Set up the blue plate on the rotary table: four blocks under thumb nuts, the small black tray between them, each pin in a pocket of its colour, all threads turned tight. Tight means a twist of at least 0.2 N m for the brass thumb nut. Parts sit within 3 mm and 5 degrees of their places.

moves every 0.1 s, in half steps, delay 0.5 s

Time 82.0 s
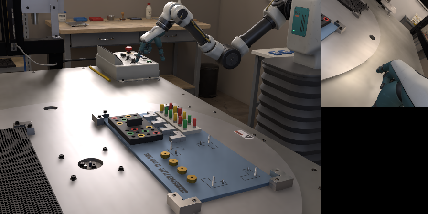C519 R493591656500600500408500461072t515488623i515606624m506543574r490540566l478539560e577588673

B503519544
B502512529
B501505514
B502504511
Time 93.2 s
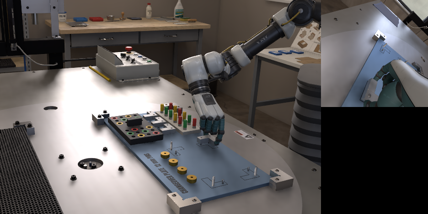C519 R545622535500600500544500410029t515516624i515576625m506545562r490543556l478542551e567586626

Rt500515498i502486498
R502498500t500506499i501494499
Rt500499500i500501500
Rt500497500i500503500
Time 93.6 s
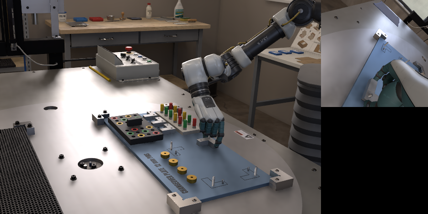C519 R545624535500600500544500410029t514516624i515576625m506545562r490543556l478542551e568587626

Rt500496500i500504500
Rt500496500i500504500
Rm500499503r500499502l500499501
Rt500499500m500499506r500497503l501497503
Rr500498506l501498505
Rm500500506r500499504l500499503
R502496500m500500505l500500502
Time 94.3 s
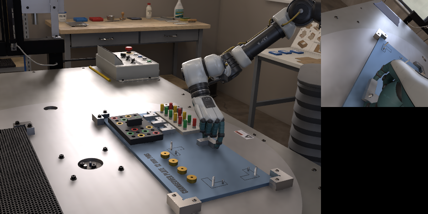C519 R545624535500600500544500410036t514512624i515581625m506545562r490543556l478542551e568587626

R502484500m500499505r500500502l500500502
R502468500
R502450500r500500502l501500502
R502440500r500500502l501500502
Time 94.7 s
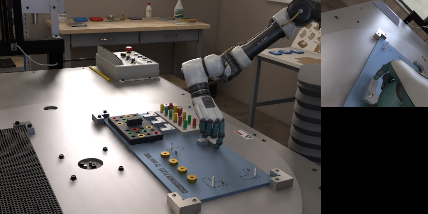C519 R545624535500600500544500410037t514511624i515582625m506544569r490540561l478539555e568587626

R502440500r500500502
R504450500r500500502l500500501
R504468500l500500501
hold
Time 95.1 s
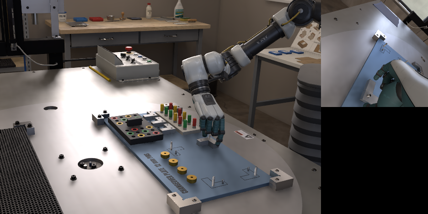C519 R545619536500600500544500410037t514511624i515582625m506543574r490540563l478539558e566585626

hold
hold
B498499498
B489497491
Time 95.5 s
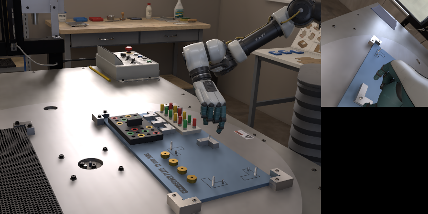C519 R545610536500600500544500410037t514511624i515582625m506543574r490540566l479539559e563580627

R502496502 B476493482
B466490474
B464489471
B469491476
B482495486
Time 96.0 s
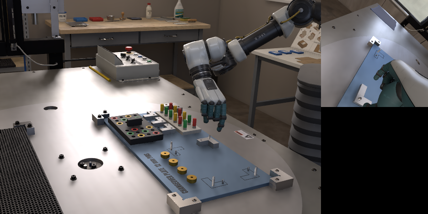C519 R544610536500600500543500410037t514511624i515582625m506543574r490540566l479539560e563580630

hold
hold
hold
hold
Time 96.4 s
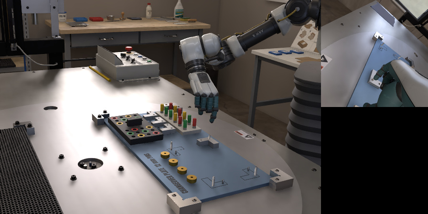C519 R541609561500600500537500407037t514511624i515582625m506543574r490540566l479539560e566579653

hold
hold
hold
hold
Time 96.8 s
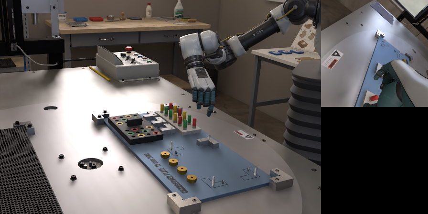C519 R541610565500600500535500406037t514511624i515582625m506543574r490540566l479539560e568582653

hold
hold
R498498502
R481496515
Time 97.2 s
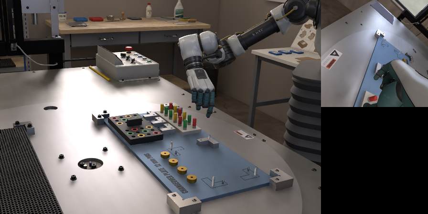C519 R541610565500600500535500406037t514511624i515582625m506543574r490540566l479539560e567580654

R461496528500498502500
R434498545500496504500
R415500556498494504500
R403500563498494504500
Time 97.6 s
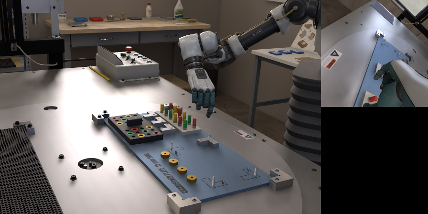C519 R541610565500600500535500406037t514511624i515582625m506543574r490540566l479539560e567580654

R399498567498494504500
R399498567498494504500
R399500565498494506500
R407508560500494506500
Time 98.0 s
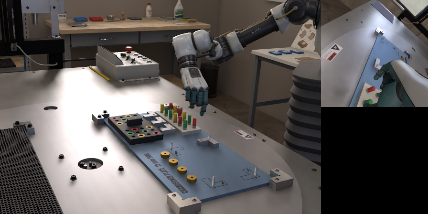C519 R534610569499600500537500407037t514511624i515582625m506543574r490540566l479539560e564575657

R421520552500494504500
R452536534500494502500
R481542515
R500530502
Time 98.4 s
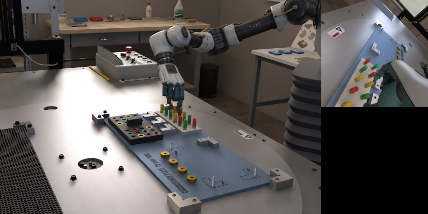C519 R514610582497600498540499409037t514511624i515582625m506543574r490540566l479539560e560568658

hold
hold
R506496502
hold
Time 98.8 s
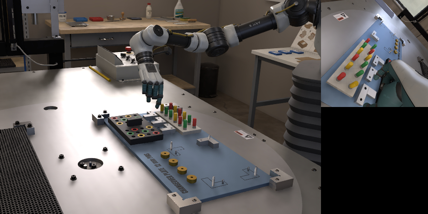C519 R497616592495600496544499410037t514511624i515582625m506543574r490540566l479539560e559567646

hold
R504508500500502502500
R504518502
R506526502
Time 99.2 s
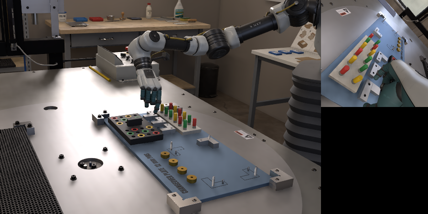C519 R497618592494600497545500410037t514511624i515582625m506543574r490540566l479539560e559568646

R504522500
R506512500
hold
hold
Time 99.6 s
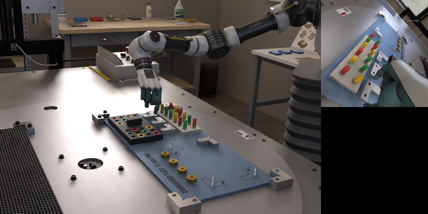C519 R497620592494600497544500410037t514511624i515582625m506543574r490540566l479539560e559569646

hold
R504496500
hold
hold
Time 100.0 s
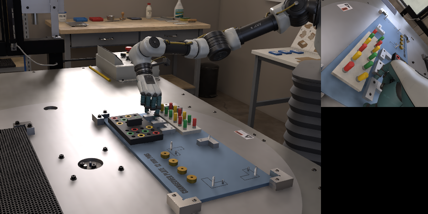C519 R497624592494600497544500410037t514511624i515582625m506543574r490540566l479539560e560570645

Rt500505500i500495500
hold
Ri500495500
Rt500504500i500495500
Rt501502500i501498500
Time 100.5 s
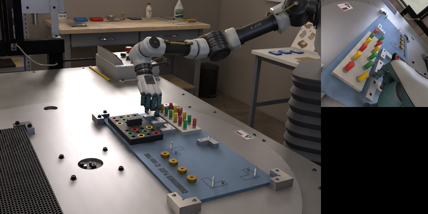C519 R497624592494600497544500410037t514511624i515582625m506543574r490540566l479539560e560570645

Rt501508499i501492499m500500498r500501498l500500498
Rt502515498i502486498m500500497r500500497l501500497
Rt501517497i501483497m500500497r500500497
R504486502t501518497i502482497m500500497r500500497l501501497
R504468502m500500497r500500497
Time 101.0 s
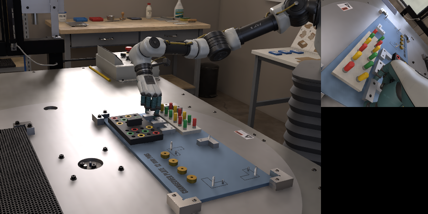C519 R497624592494600497544500410030t515515624i515577625m506543574r490540565l479539559e560570645

R508444496m500500497r500500497l500500498
R517424485m500500497r500500497l500500498
R532430461
R551456430m500500497r500501497l500501498
R569484407
